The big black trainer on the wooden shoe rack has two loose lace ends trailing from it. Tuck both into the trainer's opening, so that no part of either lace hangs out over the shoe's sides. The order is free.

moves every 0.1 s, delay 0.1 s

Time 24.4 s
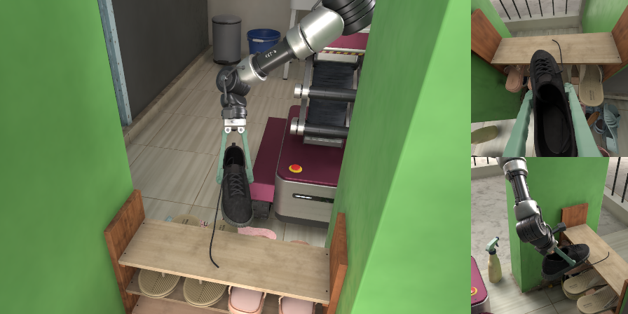C533 R501642439501578438400499498063e568536471

R504498499
R507498485
R511497474e512505498
R513496468
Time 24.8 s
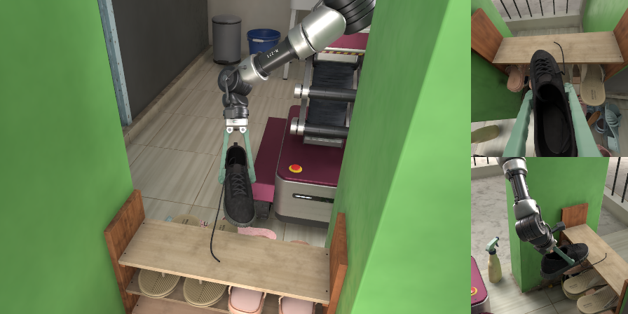C533 R503642436501579438400500498063e569535471

R515496465
R515496464
R513496464
R511497465
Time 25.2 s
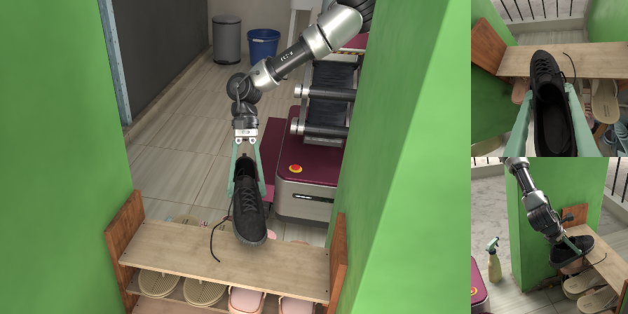C533 R508641420501579438400500498063e575534469

R506498466
R500499467
R495500469
R494501468
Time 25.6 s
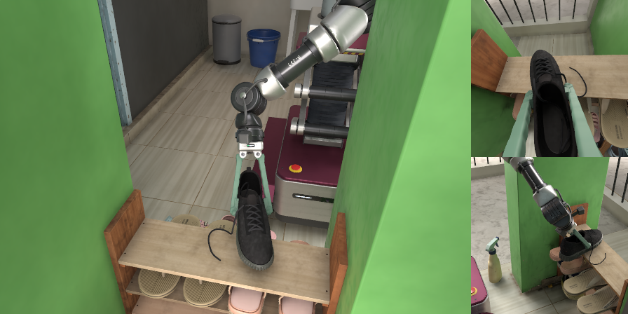C533 R509641403501579438400500498063e574536470

R493500469
R493500473
R495499481
R498499489
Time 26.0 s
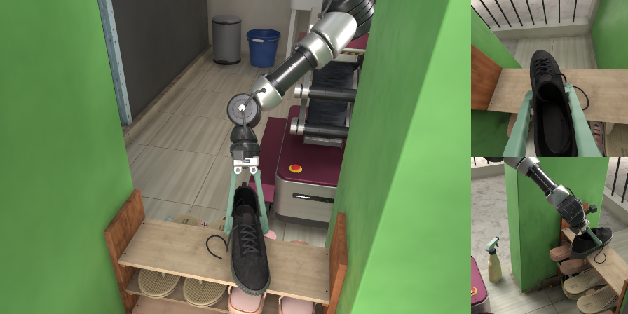C533 R507642391501579438400500498063e569539472

R499498497
hold
R500497502
hold
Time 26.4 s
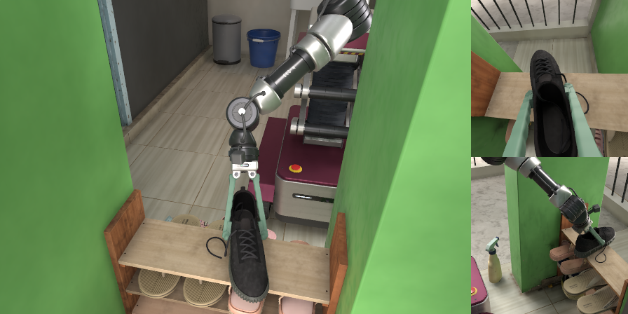C533 R506643388501578438400500498063e566541473

hold
R501497503
R501498503
R501501503
R501505503501500500500
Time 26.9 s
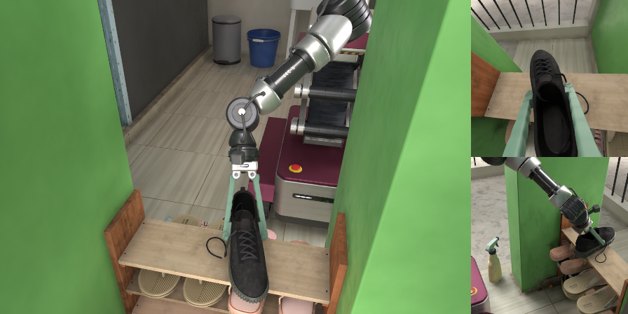C533 R506643388501578438400500498063e566542473

R501506503
R501505503500500500533
R501502504
hold
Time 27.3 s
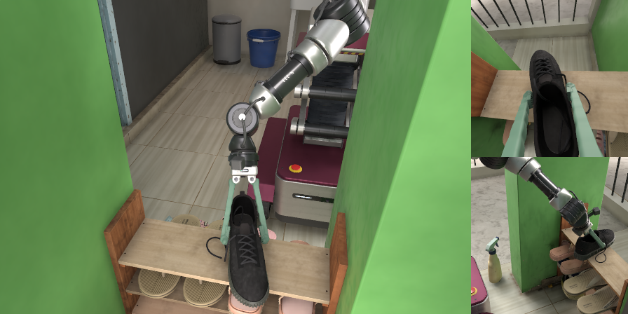C533 R506646388501579439400500498082e565544474

hold
hold
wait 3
R500498502
hold
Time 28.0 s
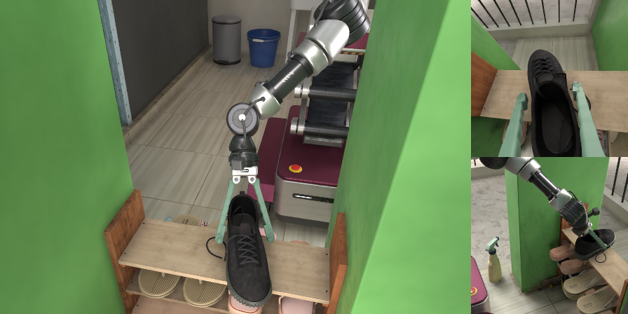C533 R506646388501579439400500498096e565544474

hold
hold
R501489505
R501480507500500500497
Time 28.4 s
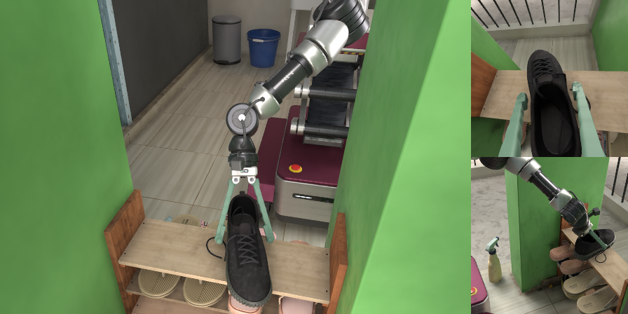C533 R506646389501579439400500498096e564544474

R501471508
R500467510500500500495
R499466511
R496469511500501499482e500490498
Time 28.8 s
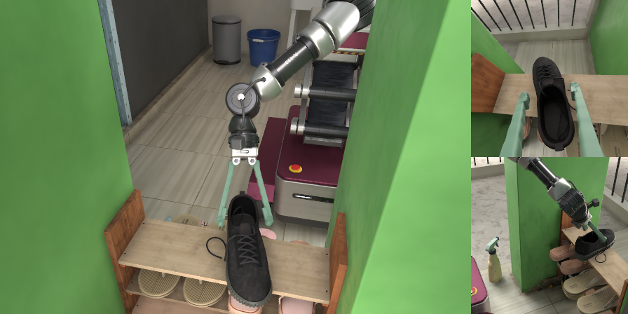C533 R506634392501579438400499498088e569535471

R486478511499502499500e491499502
R475488512498503500470e480509505
R465497513498504500500
R461506513498505500473
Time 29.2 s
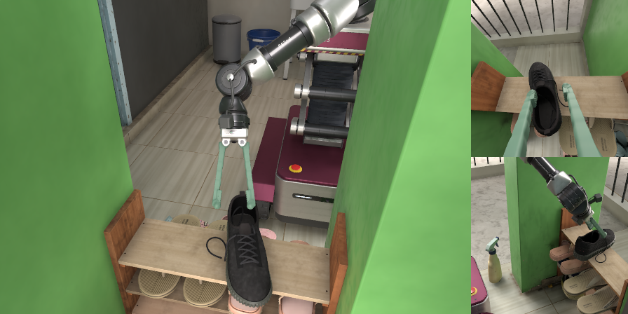C533 R498626396499577437400500502045e569528470

R466513512497505500500
R477519509496505500496
R488525505497504501500
R496529503498504501500
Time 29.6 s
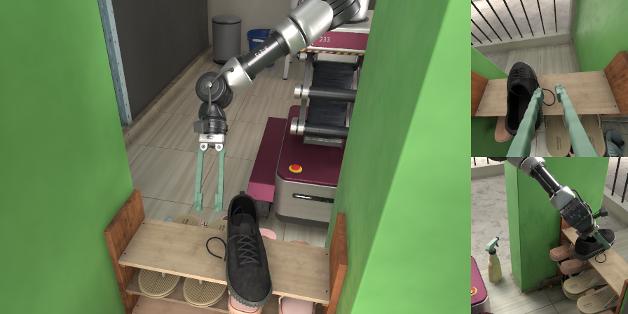C533 R485633400494575434400500509026e557535474

R502523502498503500500
R502515503498502500500
R501507503
hold
